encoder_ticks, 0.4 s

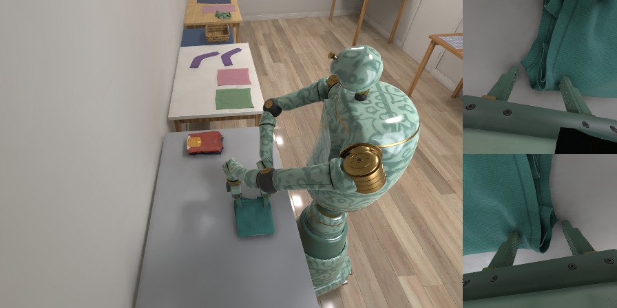R joints 67 10 -117 89 79 -62 98, 320 8 25, -2 14 -99, 20 -97 -14, 70. L joints 65 -6 -108 40 109 -83 -92, 445 23 23, -15 12 -98, -20 97 14, 69. Torso joints 448. Base. Camera 322 819 1135, 13 -70 -70, -99 -15 -4
2813,2158,714,3064,2946,1343,3159,70,2784,1974,818,2500,3283,1100,998,69,448,0,0,2048

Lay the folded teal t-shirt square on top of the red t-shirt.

2806,2155,714,3053,2943,1348,3154,60,2779,1973,818,2493,3279,1104,993,60,448,0,0,2048
